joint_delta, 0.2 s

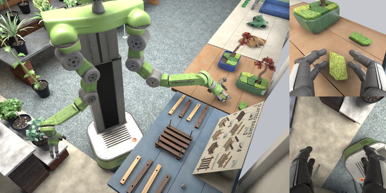R joints 81 -28 27 78 153 92 -78, 120 -439 543, 0 0 -100, -86 51 0, 126, tips 18 -74 147, 18 74 147, -18 74 147, -18 -74 147. L joints 48 -9 47 73 4 -73 131, 426 679 851, 30 72 -63, 92 -39 0, 57, tips 18 37 147, 18 -36 146, -18 -36 147, -18 37 147. Torso joints 627. Base. Camera 1016 -262 1854, -60 33 -73, 46 89 2

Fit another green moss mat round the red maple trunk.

Rt500500500i500500500m500500500r500500500 L500499500501500500500496t500497500i500503500m500503500r500497500 B500500500
